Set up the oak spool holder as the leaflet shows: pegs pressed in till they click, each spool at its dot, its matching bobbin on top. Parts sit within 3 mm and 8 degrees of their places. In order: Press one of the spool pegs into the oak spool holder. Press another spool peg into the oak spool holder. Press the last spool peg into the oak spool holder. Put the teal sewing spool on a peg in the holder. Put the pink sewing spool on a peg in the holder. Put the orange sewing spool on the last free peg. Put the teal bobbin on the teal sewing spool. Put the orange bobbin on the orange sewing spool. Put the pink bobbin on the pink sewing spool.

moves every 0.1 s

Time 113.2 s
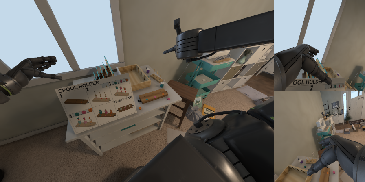C544 R544541366467553578592500539081t513490603i518589604m503590605r489590602l476588586e592497279 L422543328571534562551535422081t513510603i518411604m503411605r489410602l476412586e397594233 E466544

R500499499 L500499499
L501501498498501502500
L503502496496502504500
L505505494492503507500
L507507493489505510500
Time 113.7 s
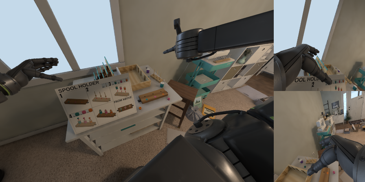C544 R543541366467553578592500539081t513490603i518589604m503590605r489590602l476588586e592497279 L423544327571540558548533419081t513510603i518411604m503411605r489410602l476412586e396592233 E466544

L507509492486506512500
L508510491485507513500e486474502
L509510491484507514500e484469500
L509510491484507514500e483464499
L509510491484507514500e485463500
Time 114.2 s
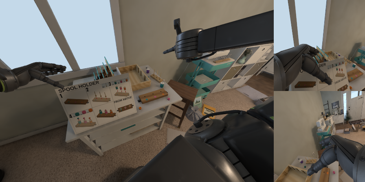C544 R543541366467553578592500539081t513490603i518589604m503590605r489590602l476588586e592497279 L427550323564567537533520408081t513510603i518411604m503410605r489410602l476412586e389580233 E466544

L508510491484507514500e487463501
L508510491485507514500e490464503
L508510492485506513500e493464505
L508509493487505512500e496471505
L506506494490504509500e498476505
